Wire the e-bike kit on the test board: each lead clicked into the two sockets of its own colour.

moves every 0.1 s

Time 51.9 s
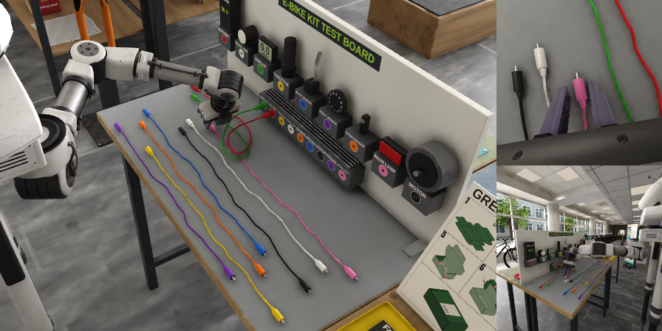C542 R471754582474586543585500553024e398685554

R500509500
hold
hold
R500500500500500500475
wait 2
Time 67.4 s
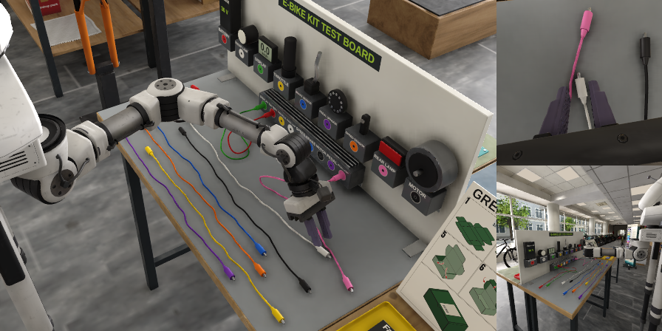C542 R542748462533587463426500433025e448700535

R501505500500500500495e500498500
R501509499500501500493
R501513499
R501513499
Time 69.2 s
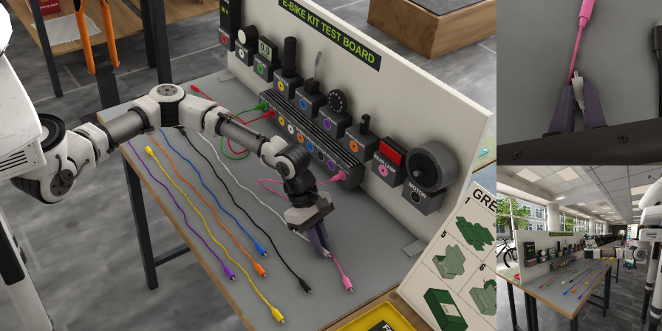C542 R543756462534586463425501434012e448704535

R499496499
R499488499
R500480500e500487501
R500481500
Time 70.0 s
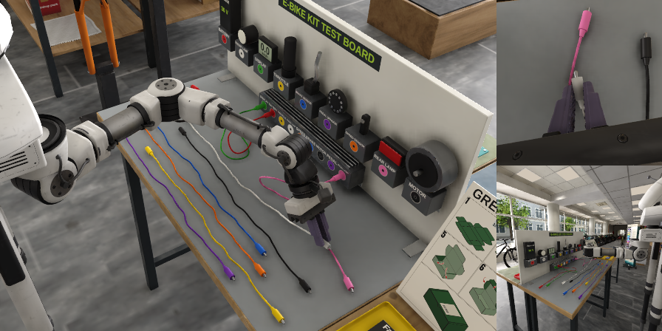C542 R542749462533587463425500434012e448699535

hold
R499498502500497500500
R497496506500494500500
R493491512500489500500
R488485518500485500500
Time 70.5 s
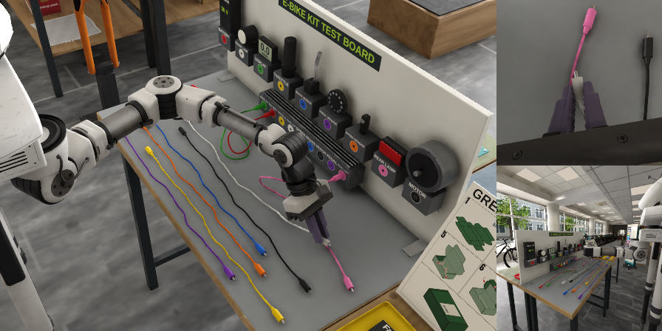C542 R541747464536587465431500428012e446698537

R482474525500483500500e473477518
R476466530500483500500e468473519
R471462533500484500500e463472519
R469464535500484500500e460477518
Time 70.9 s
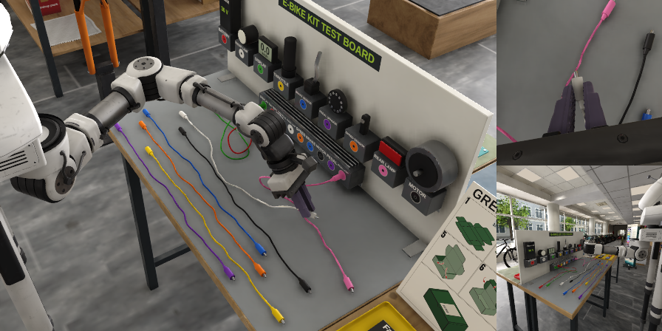C542 R532735475544586475450500413012e434688544

R469471540500484500500e456480517
R469479545500483500500e454484515
R468487549500483500500e450489514
R468492550500484500500e450495512
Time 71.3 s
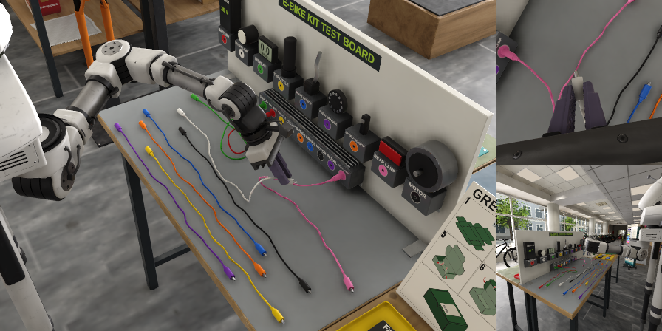C542 R520725493549586486471500404012e415681551

R469496551500484500500e450496509
R470499552500484500500e452499506
R471502553500484500500e453501504
R473504554500484500500e456503502
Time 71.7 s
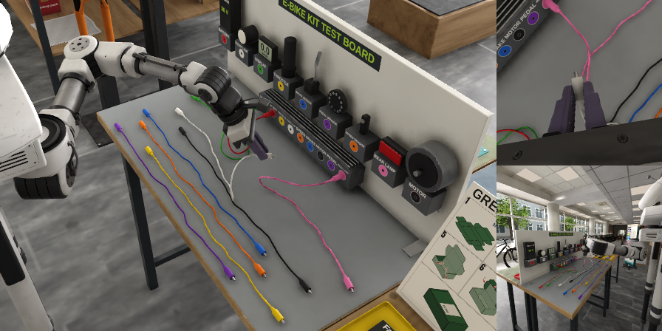C542 R507724514551586497494500400012e395681554

R478507556500483500500e462502500
R484510557500482500500e472504499
R497514556500481500500e488505500
R509518553500481500500e505505501
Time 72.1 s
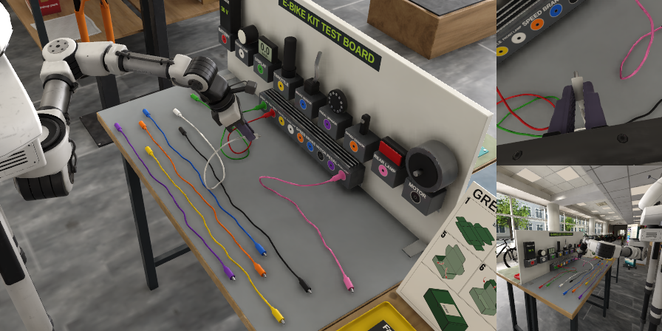C542 R501727534551586507515500401012e383683554

R523523546501482500500e523506502
R531526539501483500500e534508502
R533529531501484500500e536512502
R528528524501485500500e535511500
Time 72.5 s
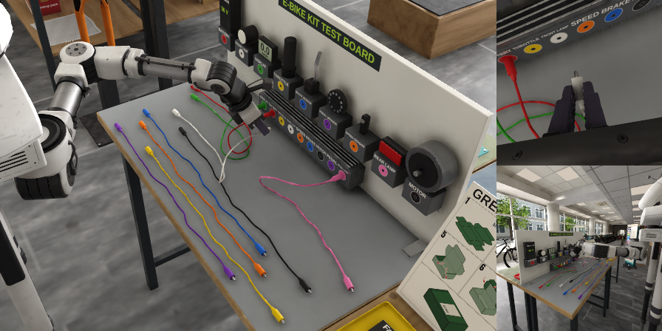C542 R510737552548586520539500408012e394686555

R520523516501488499500
R513517509500491499500
R507508504
hold
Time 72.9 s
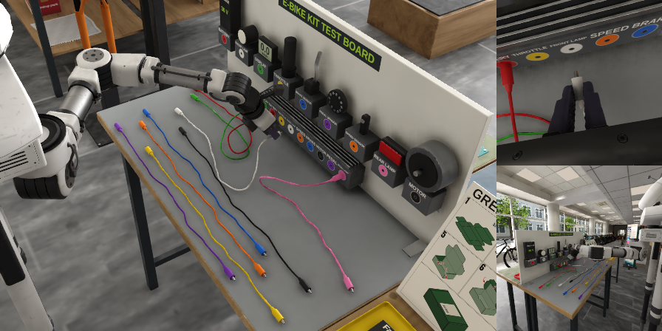C542 R518745558545585527553500415012e402690554

hold
R500500499
hold
hold
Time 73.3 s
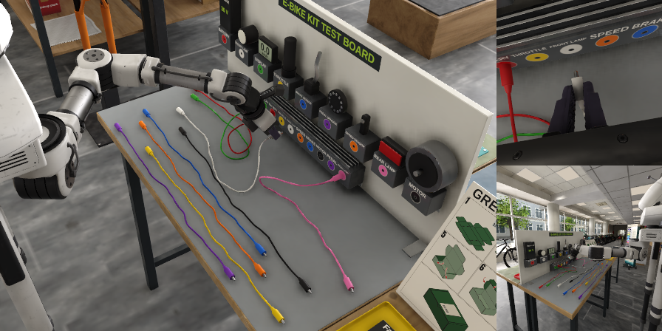C542 R518745558545585527553500415012e402690554

hold
hold
R503500502
R506500504
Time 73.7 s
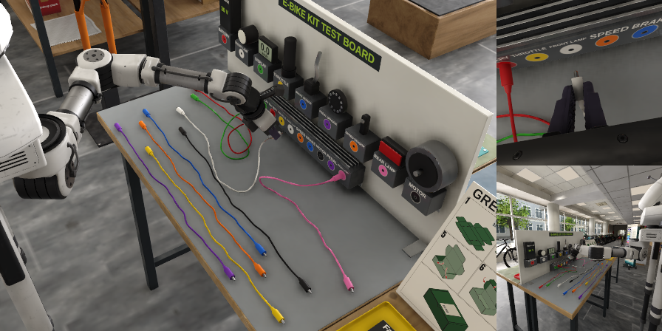C542 R518745558545585527553500415012e402690554

R510500506
R512500507
R511500508
R509500506
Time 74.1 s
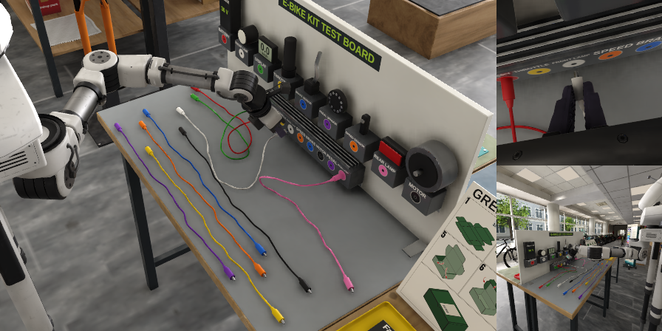C542 R522745561544585527553500415012e406691554

R508500505e510496498
R508500505e509496498
R508500505501500499500e507501499
R509500506e506503499
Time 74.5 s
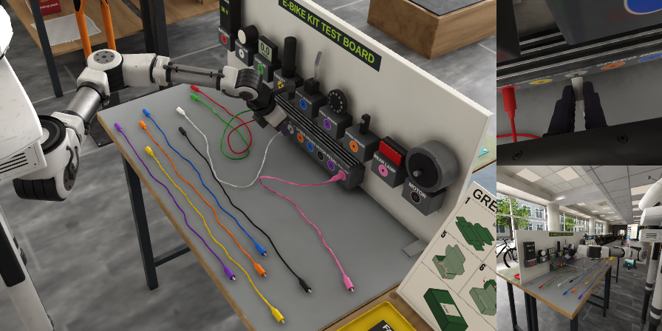C542 R525745562544586527553500415012e409691553

R509500506502500498500
R509500506502500497500
hold
hold
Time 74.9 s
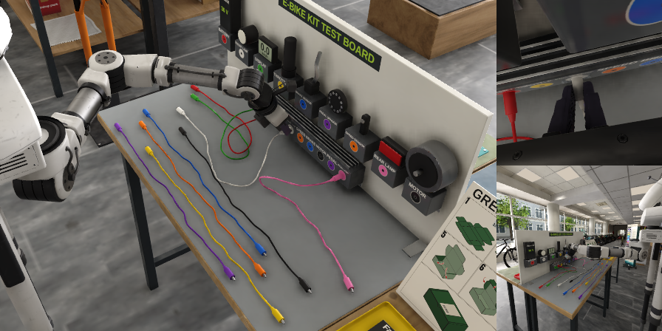C542 R526745563544585528553500415012e410691553

R505501504501500498500
R503501502501500499500
R501501501
R499501500500500500500
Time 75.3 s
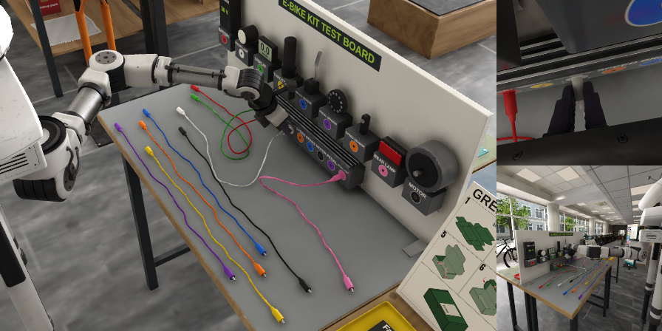C542 R526745563544585528553500415012e410691553

hold
hold
R499501500500500500513
hold
hold
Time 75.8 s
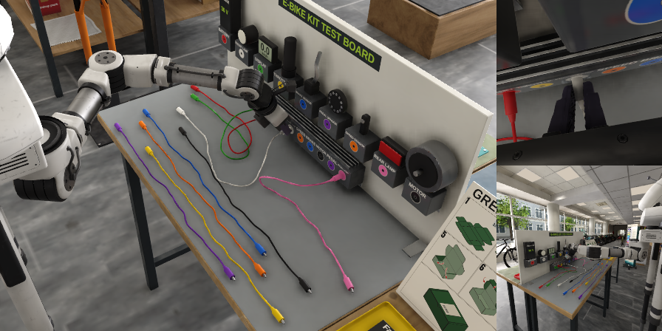C542 R526745563545585528553500415013e409691553

hold
R500500500
hold
R500499500
R498496499500498500500
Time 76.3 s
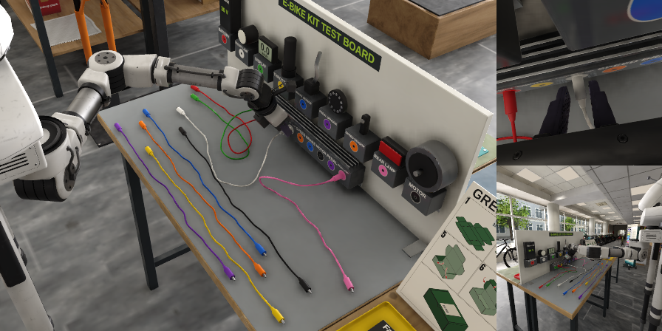C542 R526745563544585528553500415025e409691553

R495491498500495500500
R490484496500490500500
R484480496500485501500
R478481498499482501500e493482499
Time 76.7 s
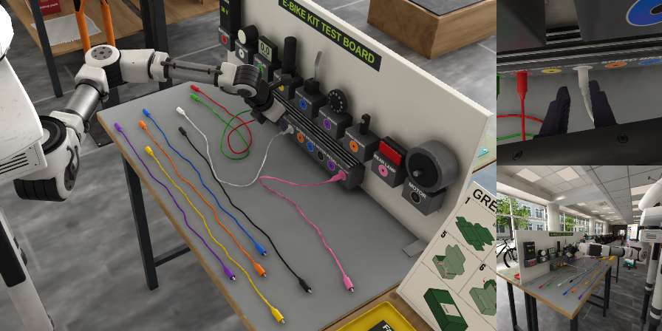C542 R521739562539585535566501425025e408687553

R473486502499481500500e490482499
R469492506500480500500e486487500
R467496507500480501500e487491500
R467497508499481501500e487492500
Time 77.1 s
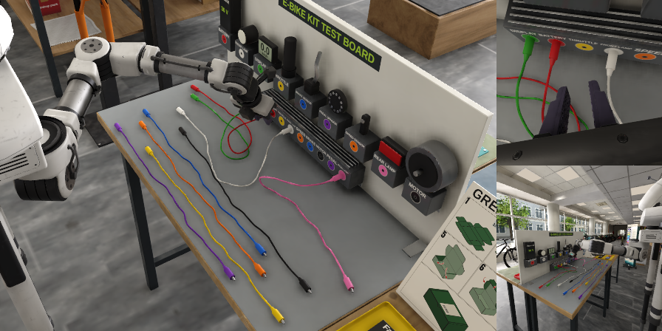C542 R508736564528586543584500445025e403681553

R466498508499481500500
R466498508500481500500
R466499508500480501500
R466500508500480501500
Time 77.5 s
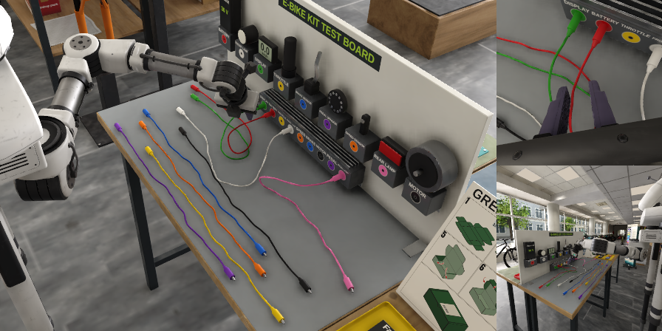C542 R495735567515586549595500470025e397679553

R466501507499481501500e487494499
R465502507499481500500
R466502507500480500500
R466503507500480500500
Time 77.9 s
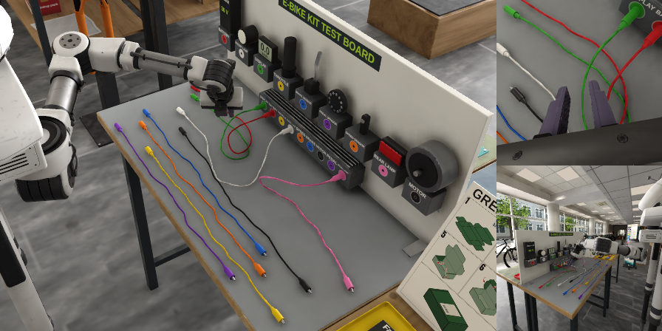C542 R482735570504586551600499494025e391678553

R466504506499481501500
R465504506499481501500e485498499
R466505506500481500500e485499499
R465508506500480500500e485501499
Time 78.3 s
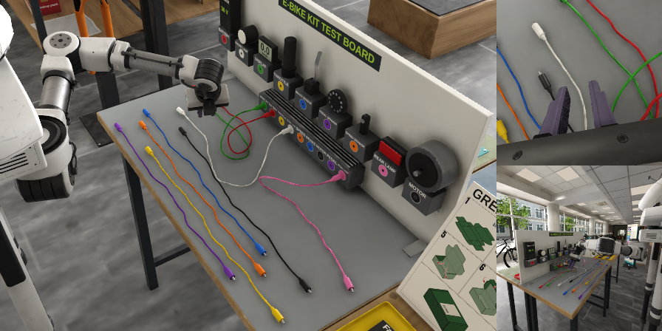C542 R467737573489586549597499523025e385678553

R464514507499480500500e483505499
R465519506499482501500
R468522505500485501500
R476519503500490500500
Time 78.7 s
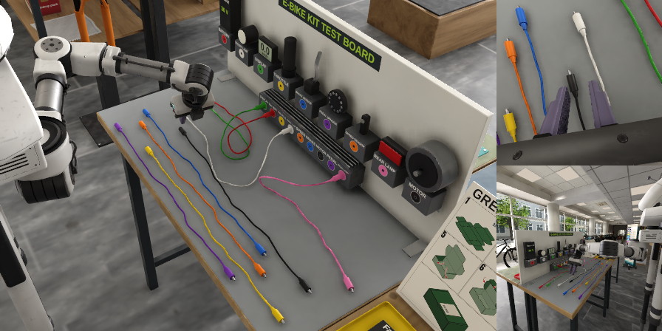C542 R453745575477586545589500546025e378681553

R484514503500493500500
R492507502
hold
R500500500
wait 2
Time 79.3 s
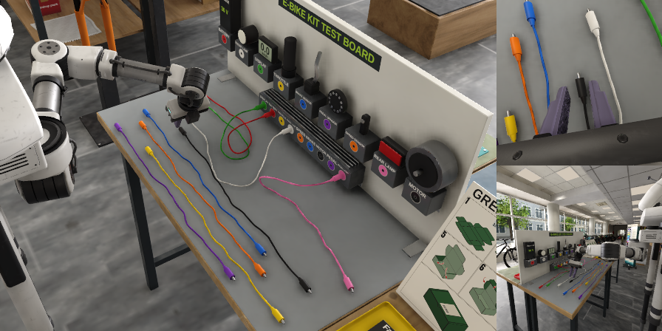C542 R450748576475586544587500549025e375683553

R500505501
R499510502
R499517503
R499519503e500506501
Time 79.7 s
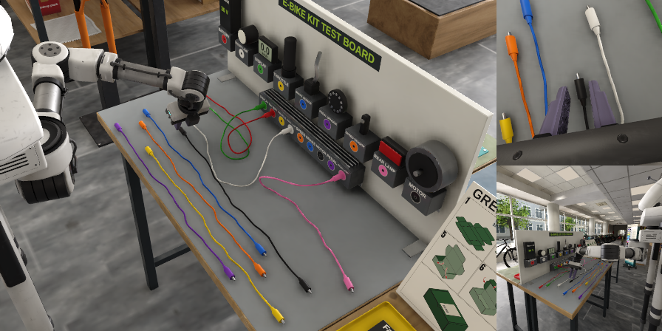C542 R450750576475586544587500549025e375685553

R499517502e501506501
R499511500
R500507500
hold
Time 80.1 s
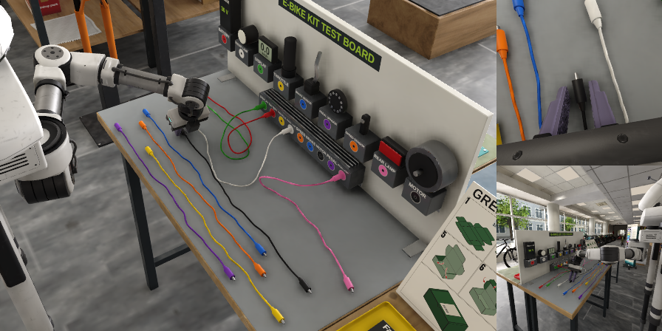C542 R450756577475586544587500549025e376687553

hold
R500501500500500500475
hold
hold
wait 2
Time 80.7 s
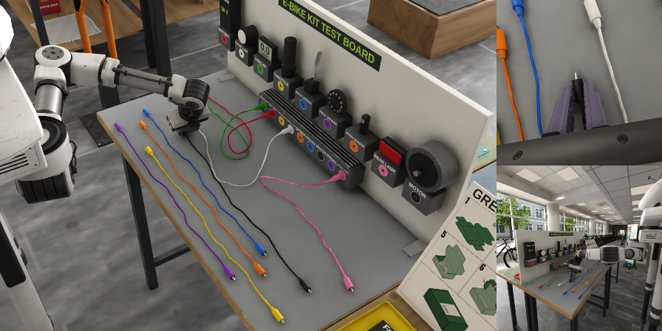C542 R450757577475586544587500549013e376687553

hold
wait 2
R501498499500502500500
R502494497500504500500
R506484494500508500500
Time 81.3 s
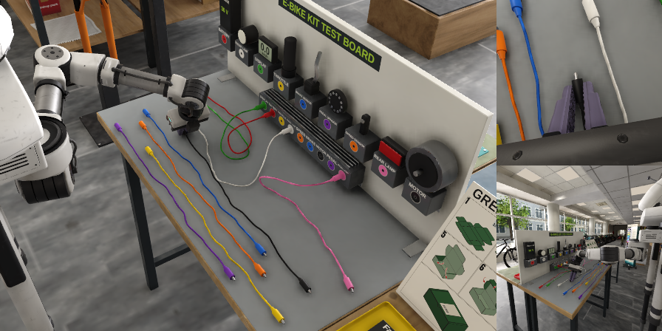C542 R450756577476586544588500547012e375687553

R511474490500513500500
R518465486500517500500e501480497
R527460483500518500500e508475497
R534458481500518500500
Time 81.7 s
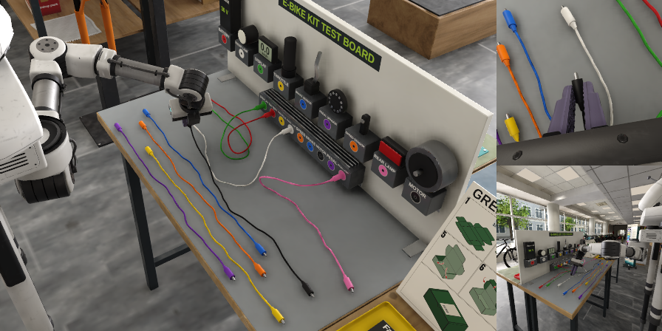C542 R455745572484586548595500531012e376679552

R538459480500518500500
R539464476500519500500
R540471470500519500500e525486499
R540479463500519500500e528489499
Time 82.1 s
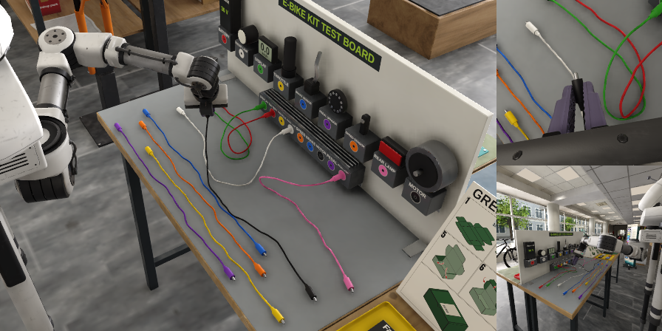C542 R473728561499586550600500502012e385673552

R540485458500519500500e529491499
R539492454499519500500e532496499
R537497452499518500500e534497498
R537501452500518499500e536500497
